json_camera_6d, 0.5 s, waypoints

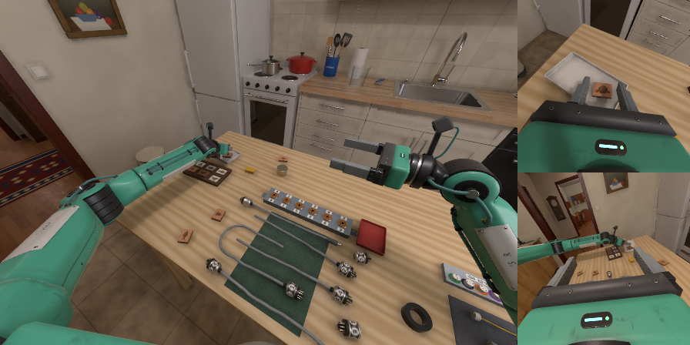R 197 -47 435, -83 -31 47, 56 -47 68, 110. L -169 -121 927, 21 -12 97, 97 16 -19, 52. Camera 571, 0 -76 -65
{"right": {"position": [0.197, -0.047, 0.435], "rotation": [-0.014, -0.826, -0.563, 0.562, -0.472, 0.679], "gripper": 0.110}, "left": {"position": [-0.169, -0.121, 0.927], "rotation": [0.131, -0.981, -0.146, 0.969, 0.158, -0.192], "gripper": 0.052}}

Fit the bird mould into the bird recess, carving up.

{"right": {"position": [0.196, -0.047, 0.435], "rotation": [-0.015, -0.826, -0.564, 0.562, -0.473, 0.678], "gripper": 0.110}, "left": {"position": [-0.222, -0.085, 0.841], "rotation": [0.207, -0.965, -0.164, 0.923, 0.248, -0.295], "gripper": 0.052}}
